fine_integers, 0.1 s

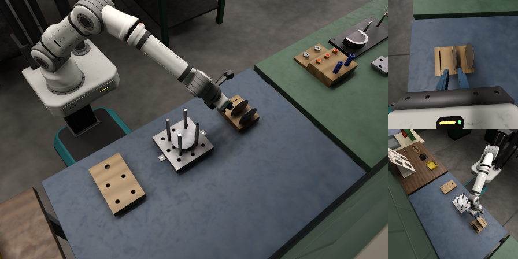R 668 397 108, 14 57 -81, 99 -12 9, 22. Base. Camera 1067 -144 960, -39 37 -84, 65 76 2
66807,39653,10758,-19941,-18243,-7317,2156,0,0,0

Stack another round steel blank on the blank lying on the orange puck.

68047,40301,11898,-19275,-17755,-6736,2156,4,0,0
